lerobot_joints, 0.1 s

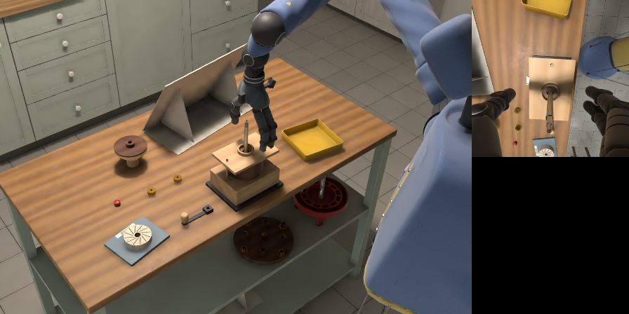R joints 127 34 -117 122 -70 21 18, 639 -137 1066, 2 0 -100, -92 39 -1, 129, tips 0 -77 177, 15 75 178, -15 75 178. Torso joints 661. Camera 24 1093 2122, 36 -67 -64, -87 -49 1
{"j1.pos": 126.5, "j2.pos": 34.0, "j3.pos": -116.8, "j4.pos": 122.3, "j5.pos": -69.7, "j6.pos": 21.3, "j7.pos": 18.1, "grip.pos": 85, "thumb_x.pos": 0.0, "thumb_y.pos": -76.8, "thumb_z.pos": 176.9, "index_x.pos": 15.2, "index_y.pos": 74.9, "index_z.pos": 178.3, "middle_x.pos": -15.2, "middle_y.pos": 75.1, "middle_z.pos": 178.0, "t1.pos": 660.7}

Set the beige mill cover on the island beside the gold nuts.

{"j1.pos": 126.0, "j2.pos": 36.4, "j3.pos": -117.8, "j4.pos": 124.1, "j5.pos": -69.9, "j6.pos": 20.0, "j7.pos": 17.2, "grip.pos": 85, "thumb_x.pos": 0.0, "thumb_y.pos": -76.9, "thumb_z.pos": 176.8, "index_x.pos": 15.2, "index_y.pos": 75.2, "index_z.pos": 178.3, "middle_x.pos": -15.2, "middle_y.pos": 74.7, "middle_z.pos": 178.6, "t1.pos": 660.8}
